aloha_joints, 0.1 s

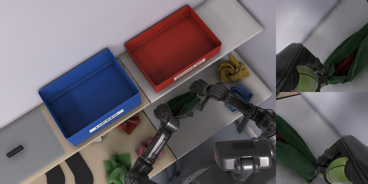R joints 19 24 -22 118 21 -88 19, 469 -163 90, 2 0 -100, 97 24 2, 0, tips 15 40 124, 21 52 126, 4 48 126, -13 47 122, -27 49 110. L joints 45 21 -63 108 21 -86 53, 470 18 81, 0 1 -100, -97 23 0, 0, tips 15 -36 125, 22 -50 126, 3 -48 126, -13 -47 122, -28 -49 110. Torso joints 428. Base. Camera -57 321 1932, 36 -13 -92, -55 -83 -10
[0.789, 0.372, -1.091, 1.893, 0.366, -1.506, 0.929, 0.00, 0.015, -0.036, 0.125, 0.022, -0.050, 0.126, 0.003, -0.048, 0.126, -0.013, -0.047, 0.122, -0.028, -0.049, 0.110, 0.337, 0.423, -0.383, 2.062, 0.374, -1.527, 0.325, 0.00, 0.015, 0.040, 0.124, 0.021, 0.052, 0.126, 0.004, 0.048, 0.126, -0.013, 0.047, 0.122, -0.027, 0.049, 0.110, 0.428, 0.000, 0.000, 0.000]

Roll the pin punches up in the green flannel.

[0.783, 0.373, -1.094, 1.890, 0.363, -1.497, 0.927, 0.00, 0.020, -0.072, 0.107, 0.019, -0.030, 0.116, 0.005, -0.038, 0.120, -0.013, -0.047, 0.122, -0.028, -0.049, 0.110, 0.328, 0.425, -0.384, 2.062, 0.370, -1.518, 0.324, 0.00, 0.020, 0.073, 0.107, 0.019, 0.031, 0.116, 0.005, 0.037, 0.120, -0.013, 0.047, 0.122, -0.027, 0.049, 0.110, 0.428, 0.000, 0.000, 0.000]
